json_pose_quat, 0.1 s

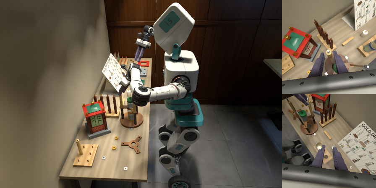R 360 -279 367, 36 35 -87, 71 -71 0, 28. L 450 72 274, 44 -25 -86, -50 -87 0, 34. Base. Camera 215 1249 1060, 7 -83 -56, -100 -6 -3
{"right": {"position": [0.360, -0.279, 0.367], "rotation": [0.097, -0.893, -0.369, -0.240], "gripper": 0.028}, "left": {"position": [0.450, 0.072, 0.274], "rotation": [0.067, 0.933, -0.249, 0.251], "gripper": 0.034}, "base": [0.000, 0.000, 0.000]}

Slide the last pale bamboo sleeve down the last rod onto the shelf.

{"left": {"position": [0.440, 0.078, 0.294], "rotation": [0.066, 0.933, -0.250, 0.250]}}
